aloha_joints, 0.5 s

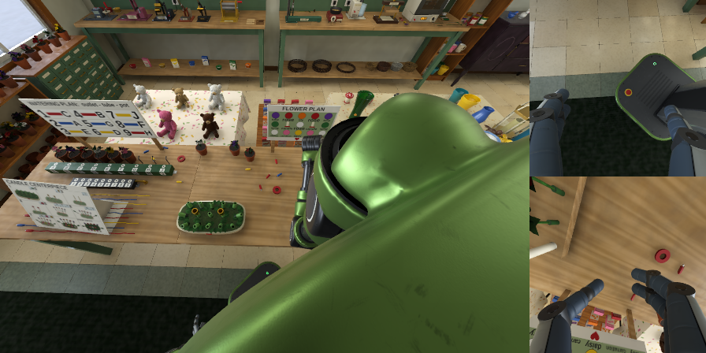R joints 51 2 110 -26 -81 -129, 343 -603 1053, 12 -1 -99, 22 98 1, 38, tips 0 -28 145, 12 27 147, -12 27 147. L joints 67 -12 53 1 -87 -40, 160 233 704, 30 -34 -89, -78 -62 -3, 126, tips 0 75 145, 12 -74 147, -12 -74 147. Torso joints 816. Base. Head -42 57. Camera 99 -63 1811, 40 -35 -85, -67 -75 0
[1.170, -0.209, 0.918, 0.015, -1.511, -0.696, 1.00, 0.000, 0.075, 0.145, 0.012, -0.074, 0.147, -0.012, -0.074, 0.147, 0.893, 0.039, 1.922, -0.458, -1.420, -2.257, 0.30, 0.000, -0.028, 0.145, 0.012, 0.027, 0.147, -0.012, 0.027, 0.147, 0.816, 0.000, 0.000, 0.000, -0.729, 1.000]

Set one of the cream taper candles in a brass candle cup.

[1.170, -0.208, 0.917, 0.015, -1.511, -0.696, 1.00, 0.000, 0.075, 0.145, 0.012, -0.074, 0.147, -0.012, -0.074, 0.147, 1.139, 0.272, 1.656, -0.386, -1.332, -2.386, 0.30, 0.000, -0.027, 0.145, 0.012, 0.027, 0.147, -0.012, 0.027, 0.147, 0.816, 0.000, 0.000, 0.000, -0.728, 1.000]
